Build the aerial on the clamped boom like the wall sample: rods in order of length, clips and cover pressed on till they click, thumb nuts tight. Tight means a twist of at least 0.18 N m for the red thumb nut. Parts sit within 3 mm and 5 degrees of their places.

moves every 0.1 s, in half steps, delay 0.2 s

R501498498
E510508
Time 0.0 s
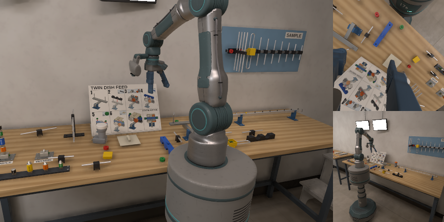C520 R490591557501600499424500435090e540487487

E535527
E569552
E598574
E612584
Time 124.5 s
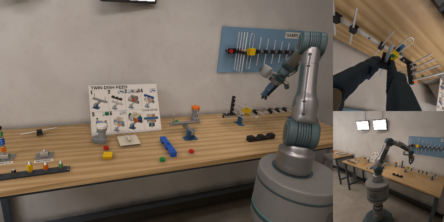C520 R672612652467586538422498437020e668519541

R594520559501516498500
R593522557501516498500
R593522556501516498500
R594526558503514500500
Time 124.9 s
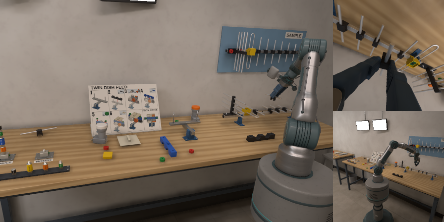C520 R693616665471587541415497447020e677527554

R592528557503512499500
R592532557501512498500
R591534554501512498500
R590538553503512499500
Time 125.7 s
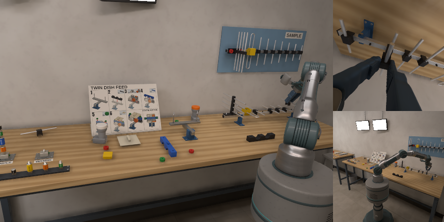C520 R732631689479587545407497463020e698556577

R529516514501504498500
R513506506
R503500499
hold
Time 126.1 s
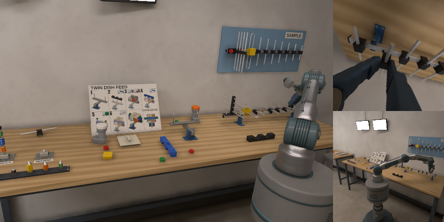C520 R741636695481586546406497466020e704571583

hold
hold
hold
R495496496
R493496495
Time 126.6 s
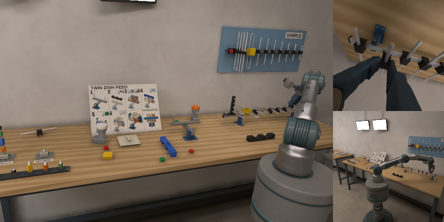C520 R741637695481586546406497466020e704572583

hold
R498498495
hold
hold
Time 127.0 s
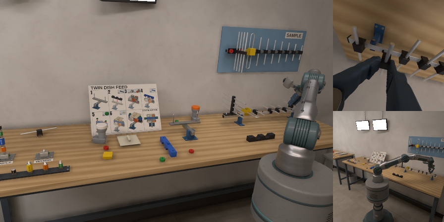C520 R740637694481586546406498466020e704571583

R511506500
R521514502
R516520503
R505514498502500501500
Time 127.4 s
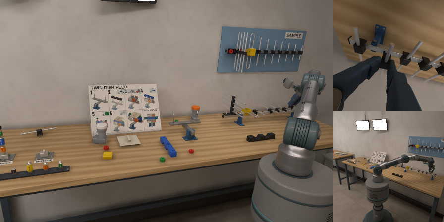C520 R742638695481587546406498466020e705572583

R498510495
R498512495
R500516496
R500514496
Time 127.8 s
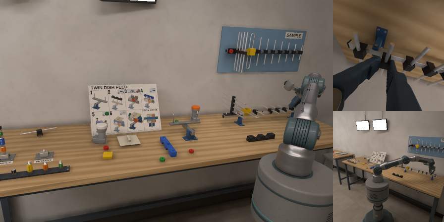C520 R743642695480586547406497466020e706576584

R500506496
hold
hold
R500508496
R500516496
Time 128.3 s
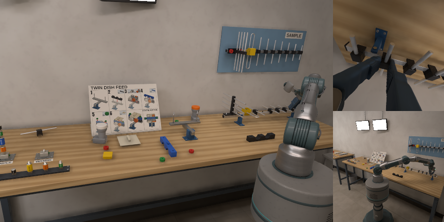C520 R743644695481586547406497466020e706577584

R500522496
R499530497
hold
R500528496
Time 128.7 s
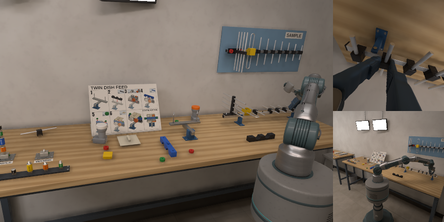C520 R743644695481586548406498466020e706577584

R500516496
R500504496
R500498496
R498494495
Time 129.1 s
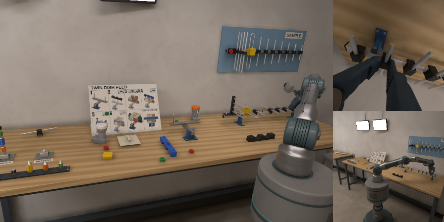C520 R743644696481586547406498466020e706578585

R498492495
hold
hold
R500492496500500500513
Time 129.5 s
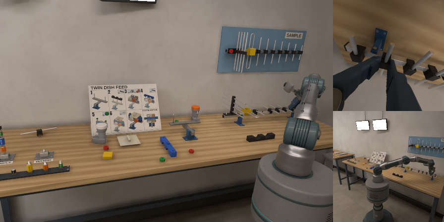C520 R743644696480586547406497466020e706577584

hold
hold
hold
hold
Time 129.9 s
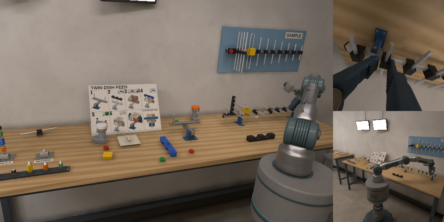C520 R743644696480586547406497466033e706577584

hold
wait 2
R498494495
R496486494
R496468494
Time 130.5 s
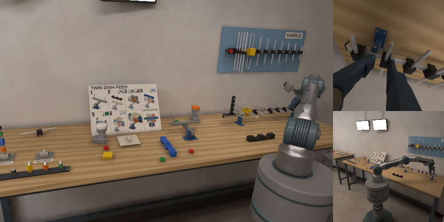C520 R743643696480586547406497466034e706577585

R494452493500498500504
R484432491500494500500
R472420485501490498500
R451418477501484498500
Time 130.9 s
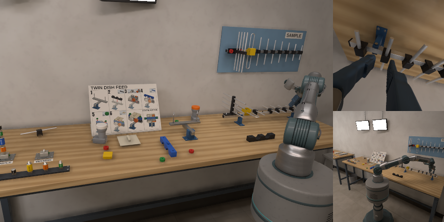C520 R743638695480586547406497465034e706575584

R431422468500482500500
R418434463500480500500
R412444461501476498500
R408456460501474498500
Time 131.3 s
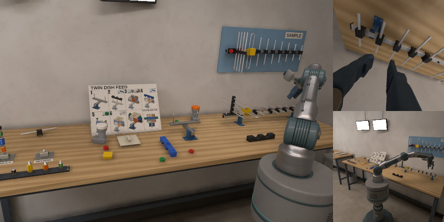C520 R733621691476586545410498456038e701562580

R404462457500474500500
R404466457498472499500
R402470458498470499500
R400476455500468500500
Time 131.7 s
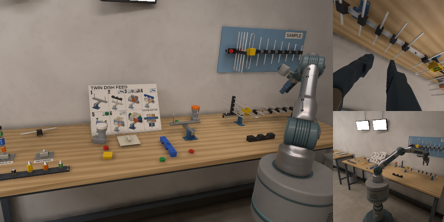C520 R713612683469586541420500440038e691546572

R401478454501468499500
R401480455501468499500
R400482457500468500500
R400486457500466500500
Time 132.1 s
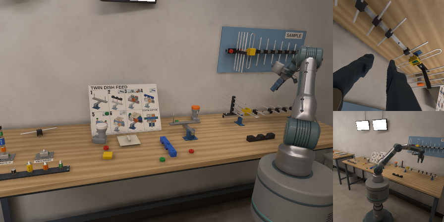C520 R691606674462586533436502423038e681536565

R399490454500466500500
R398490453500466500500
R401490454502466499500
R402494454502466499500
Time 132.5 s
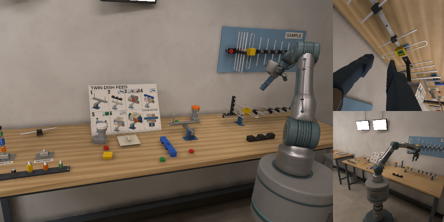C520 R669604666456587524457503410038e673530560

R399496454500466500500
R399498455500466500500
R401500455503468501500
R401502454502470501500
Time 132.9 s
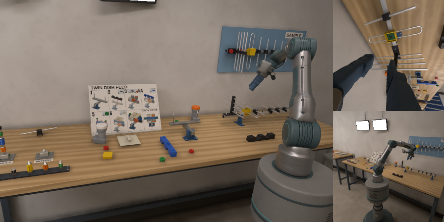C520 R647603656452587513481504402038e664526556

R401504455500470500500
R402508455500472500500
R402512456502474502500
R402514455502474502500
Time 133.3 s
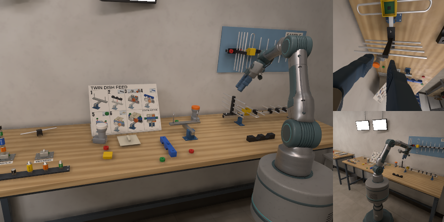C520 R625604647451587503505506400038e657524553

R402516456500476502500
R404522458500478502500
R408528458500480502500
R423530464502486500500
